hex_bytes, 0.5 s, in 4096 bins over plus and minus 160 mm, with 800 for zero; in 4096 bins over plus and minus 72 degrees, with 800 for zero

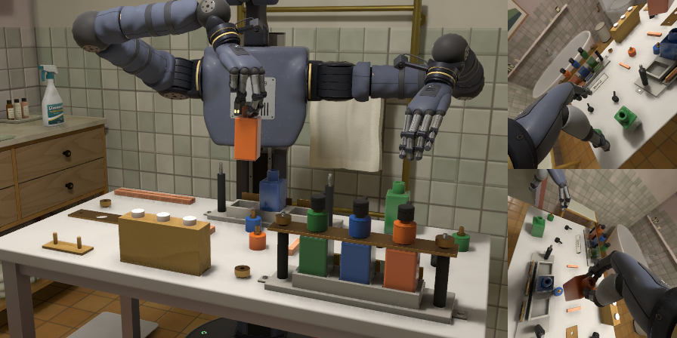R -11 159 1187, 0 100 -1, 60 0 -80, 17, tips 15 28 124, 24 61 125, 6 59 125, -10 43 56, -22 42 51. L 336 236 1146, 0 100 0, 61 0 79, 96, tips 15 12 123, 21 -106 124, 4 -106 125, -13 -107 122, -28 -104 102. Base. Camera 1277, 0 24 97, 100 0 0

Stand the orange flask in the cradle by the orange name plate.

C4CA5AA238007F88EAF85800800800800800800800800800800800800800800800800800800800800800000800800800800800800800800800800800800800800800800800800
